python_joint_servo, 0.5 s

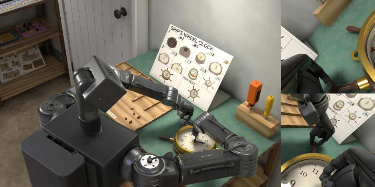R joints 87 43 -106 102 57 -40 61, 556 -101 863, -6 20 -98, 95 31 0, 0, tips 13 37 99, 19 44 105, 4 35 102, -8 35 51, -18 34 46. L joints 88 9 -119 62 71 -35 49, 654 0 819, 1 3 -100, -92 39 0, 3, tips 10 -25 104, 15 -46 105, 6 -36 57, -8 -34 51, -18 -34 47. Torso joints 686. Base. Camera -530 -652 2054, 61 48 -63, 61 -79 -1
right.servo_j([1.519, 0.758, -1.858, 1.779, 1.002, -0.693, 1.072])
right.gripper.move(0.000)
right.move_thumb(0.013, 0.037, 0.099)
right.move_index(0.019, 0.044, 0.105)
right.move_middle(0.004, 0.035, 0.102)
right.move_ring(-0.008, 0.035, 0.051)
right.move_little(-0.018, 0.034, 0.046)
left.servo_j([1.536, 0.150, -2.073, 1.079, 1.232, -0.607, 0.857])
left.gripper.move(0.003)
left.move_thumb(0.010, -0.025, 0.104)
left.move_index(0.015, -0.046, 0.105)
left.move_middle(0.006, -0.036, 0.057)
left.move_ring(-0.008, -0.034, 0.051)
left.move_little(-0.018, -0.034, 0.047)
torso.move(0.686)
base.move(0.000, 0.000, 0.000)

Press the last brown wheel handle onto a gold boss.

right.servo_j([1.512, 0.750, -1.860, 1.768, 1.003, -0.686, 1.069])
right.move_thumb(0.010, 0.035, 0.099)
right.move_middle(0.003, 0.040, 0.105)
right.move_ring(-0.008, 0.035, 0.050)
left.servo_j([1.480, 0.027, -2.026, 0.866, 1.301, -0.626, 0.586])
left.gripper.move(0.004)
left.move_thumb(0.010, -0.024, 0.104)
left.move_index(0.014, -0.047, 0.104)
left.move_little(-0.018, -0.033, 0.046)
